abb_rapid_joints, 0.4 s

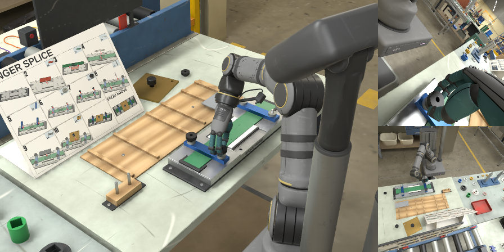R joints 62 24 31 93 16 91 -132, 369 -155 69, 0 -1 -100, -14 99 -1, 22, tips 12 23 104, 21 58 105, 5 57 105. Torso joints 426. Base. Camera -304 761 953, 53 -62 -58, -77 -64 -2
MoveAbsJ [62.0,24.0,30.8,92.6,15.5,90.8,-132.2], vmax, fine, tool0;
g_MoveTo 21.8;
Set_thumb [12.2,22.9,104.4];
Set_index [20.5,57.7,104.8];
Set_middle [5.0,56.7,104.8];
Set_torso [426.2];
Set_base [0.0,0.0,0.0];

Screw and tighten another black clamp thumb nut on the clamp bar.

MoveAbsJ [65.9,16.5,28.1,101.7,25.8,80.7,-121.6], vmax, fine, tool0;
g_MoveTo 6.9;
Set_thumb [13.8,33.0,101.7];
Set_index [19.7,52.1,103.4];
Set_middle [5.0,52.4,103.0];
Set_base [0.0,-0.1,0.0];
